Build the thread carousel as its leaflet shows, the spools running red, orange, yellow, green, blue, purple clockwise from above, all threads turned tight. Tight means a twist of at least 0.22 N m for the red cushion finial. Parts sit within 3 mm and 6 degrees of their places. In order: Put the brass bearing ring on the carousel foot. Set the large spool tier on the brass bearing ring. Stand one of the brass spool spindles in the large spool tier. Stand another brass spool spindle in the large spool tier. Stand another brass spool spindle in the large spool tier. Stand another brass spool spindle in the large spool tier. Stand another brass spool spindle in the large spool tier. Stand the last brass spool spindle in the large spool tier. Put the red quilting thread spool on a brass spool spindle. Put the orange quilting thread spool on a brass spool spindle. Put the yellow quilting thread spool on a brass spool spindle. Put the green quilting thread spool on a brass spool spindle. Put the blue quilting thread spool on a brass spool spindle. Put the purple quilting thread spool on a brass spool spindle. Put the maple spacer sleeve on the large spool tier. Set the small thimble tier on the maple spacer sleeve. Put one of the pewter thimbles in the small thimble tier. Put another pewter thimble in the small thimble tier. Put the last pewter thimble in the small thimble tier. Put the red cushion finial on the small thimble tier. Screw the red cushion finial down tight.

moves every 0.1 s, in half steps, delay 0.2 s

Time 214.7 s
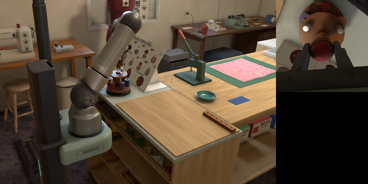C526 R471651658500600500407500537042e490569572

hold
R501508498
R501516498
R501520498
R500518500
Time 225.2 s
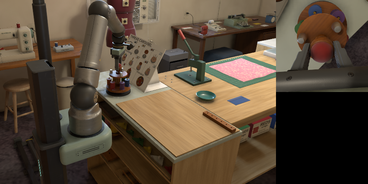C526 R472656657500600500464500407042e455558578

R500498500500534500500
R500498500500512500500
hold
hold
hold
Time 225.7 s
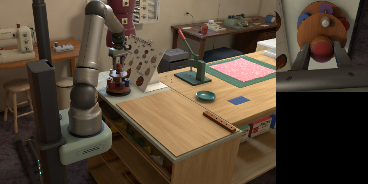C526 R472656657500600500424500435042e452558578

hold
R500496500
hold
hold
R500496500500500500513
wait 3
R499502497500476500500
R499502497500432500500
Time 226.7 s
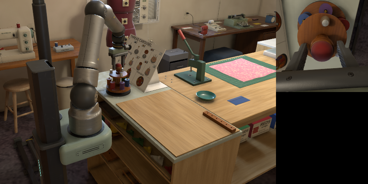C526 R472656657500600500424500435055e452558578

R500500500500404500500
R502498501500394500500
R500500500500392500500
R500500500500394500500
R500500500500394500500
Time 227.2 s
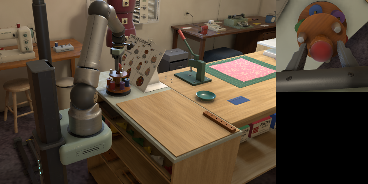C526 R472656657500600500488500401055e456558577

R500500500500394500500
R500500500500394500500
R500500500500394500500
R500500500500394500500
R500500500500394500500
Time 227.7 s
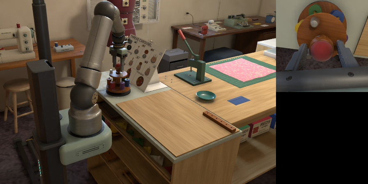C526 R472656657500600500584500446055e463559576

R500500500500394500500
R500500500500396500500
R500500500500394500500
R500502500500394500500
R500500500500394500500
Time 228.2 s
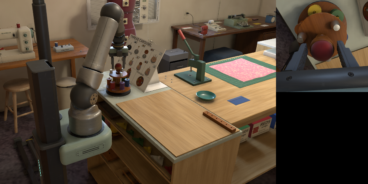C526 R472656657500600500591500542055e471560575

R500500500500394500500e535512495
R500500500500394500500
R501500498500394500500
R500500500500394500500
R500502500500394500500
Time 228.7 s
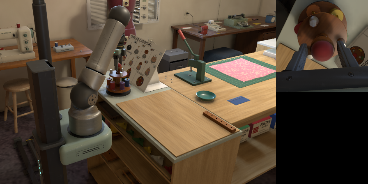C526 R472656657500600500512500599055e479563574

R500502500502394501500
R500500500502394501500
R500500500500404500500
R500500500500420500500
R500500500500440500500
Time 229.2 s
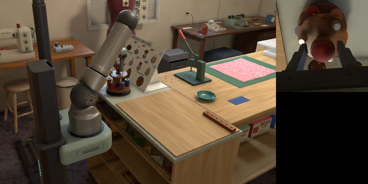C526 R472656657500600500429500571055e487567573

R500500500500462500500
R499500502500482500500
R500500500500494500500
hold
hold
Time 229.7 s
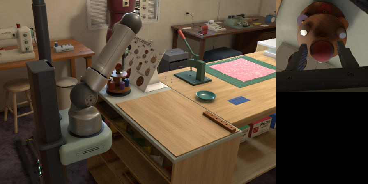C526 R472656657500600500407500537055e491570573

R500500500500500500460
R500500500500500500460
R500500500500500500460
R500500500500500500490
R500500500500524500490
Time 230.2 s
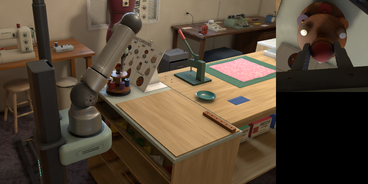C526 R471656657500600500407500537042e491570573

R500500500500568500490
R500500500500600500500
R501500498500608500500
R501500498500608500500
R501500498500608500500e472486503
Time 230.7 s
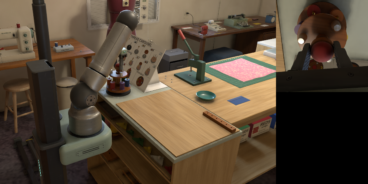C526 R471656657500600500440500580042e487567573

R501500498500608500500
R501500498498610499500
R501500498498610499500
R502500497498610499500
R502500497498608499500
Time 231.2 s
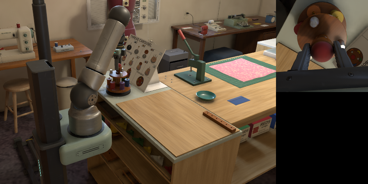C526 R471656658500600501538500592042e478563574

R502500497498608499500
R502500497500608500500
R501500496499608502500
R501498496497610501500
R501498496497608501500
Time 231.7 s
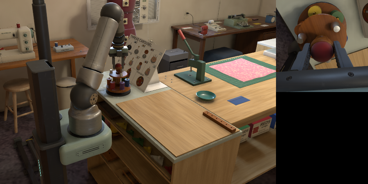C526 R472656658500600501599500514042e469560575

R501498496499608502500
R499498497499608502500
R499498497499610502500
R499498497500610500500
R499498497500608500500
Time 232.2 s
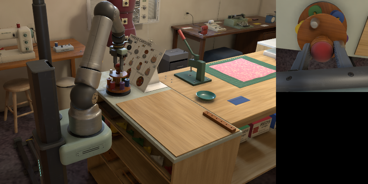C526 R472656658500600500563500422042e462559576

R499498497500608500500
R499498497500608500500
R498498499500608500500
R498498499500598500500
R498498499500576500500
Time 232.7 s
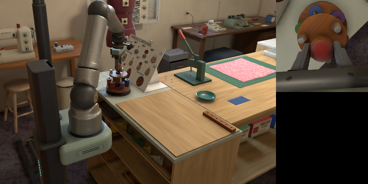C526 R472656657500600500465500406042e455558577

R498498499500550500500
hold
R500498500500504500500
hold
hold
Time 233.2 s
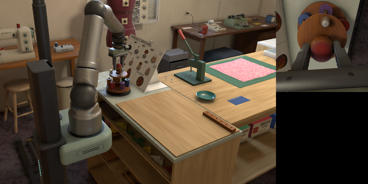C526 R472656657500600500424500435042e451558578

R498498499500500500513
hold
hold
hold
R500500500500476500500
R500500500500432500500
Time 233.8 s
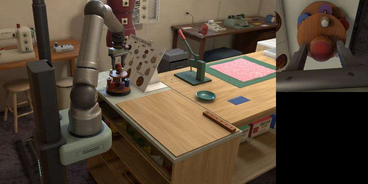C526 R472656657500600500424500435055e451558578

R502500501500404500500
R502500501500394500500
R500500500500392500500
R500500500500394500500
R500500500500394500500
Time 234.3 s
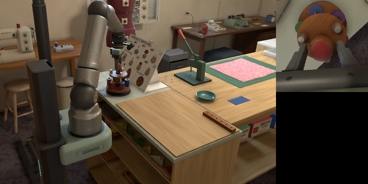C526 R472656657500600500488500401055e455558577

R500500500500394500500
R500500500498394499500
R500500500498394499500
R500502500500394500500e532504495
R501502498500394500500
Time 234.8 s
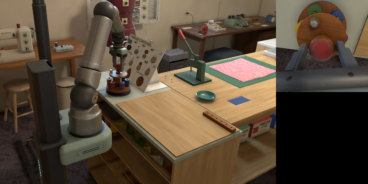C526 R472656657500600500578500437055e461558576

R501500498500394500500
R497498501500394500500
R500500500500394500500
R500500500500394500500
R500500500500394500500
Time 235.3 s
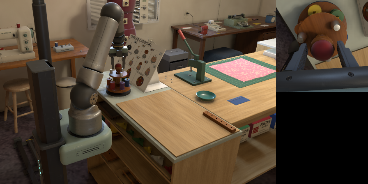C526 R471656657500600500594500533055e469560575

R500500500500396500500
R500502500500394500500
R500500500500394500500
R500500500500394500500
R502500501500394500500
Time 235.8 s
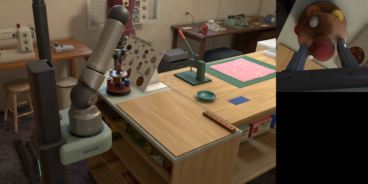C526 R471656657500600500522500598055e477562574

R500500500500394500500
R500500500500394500500
R500500500500404500500e536522497
R500500500500420500500
R500502500500442500500
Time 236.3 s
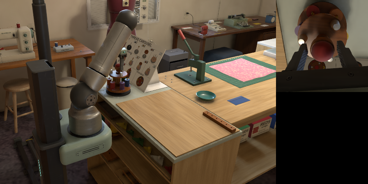C526 R472656657500600500429500571055e486567573

R500500500500464500500
R500500500500480500500
hold
hold
R500500500500500500460
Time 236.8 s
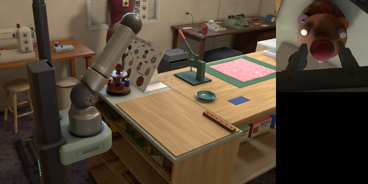C526 R472656657500600500407500537055e491570573

R500500500500500500460
R501500498500500500460
R501500498500500500490
R501500498500508500490
R500500500500546500490
R501500498500588500500
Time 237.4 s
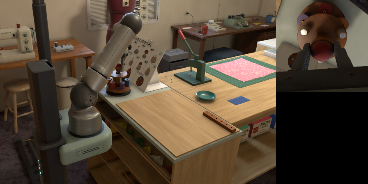C526 R472656657500600500407500536042e491570573

R501500498500606500500
R501500498500610500500
R501500498500610500500
R501500498500610500500
R501500498500610500500
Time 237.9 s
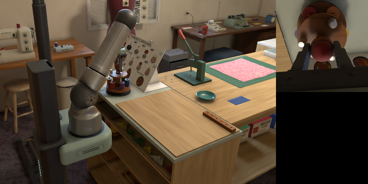C526 R471656657500600500467500594042e482565573

R501500498500610500500
R501500498498610499500
R501500498498610499500
R501500498498608499500
R501500498500608500500
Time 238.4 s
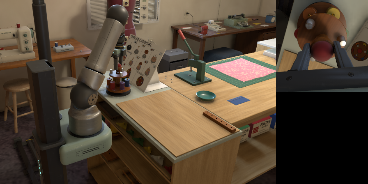C526 R471656657500600501556500583042e475562574

R501500498500610500500
R499500497499610502500
R499500497499610502500
R499500497499608502500
R499500497499608502500
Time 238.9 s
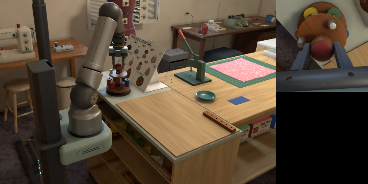C526 R472656658500600501599500483042e465559575

R499500497499610502500
R499498497499608502500
R499498497500608500500
R499498497500610500500
R499498497500610500500
